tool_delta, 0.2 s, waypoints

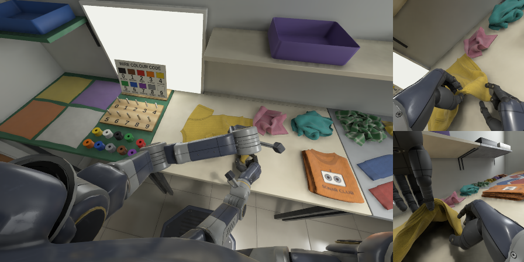R 222 616 280, -3 53 85, 91 -33 24, 30, tips 15 16 124, 15 78 125, 7 44 74, -10 40 66, -22 39 60. L 181 537 305, 0 100 0, -28 0 -96, 0, tips 16 -42 123, 21 -58 125, 4 -56 125, -12 -52 122, -28 -54 109. Base. Head 11 55. Camera 1411, 0 82 57, 100 0 0

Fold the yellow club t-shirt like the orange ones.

R500501503500499499492t500505500i500495500m499500500r499500500l501500500 L500500500500499500500t501486494i499510497m500506498r500500500l500499500 B500500500
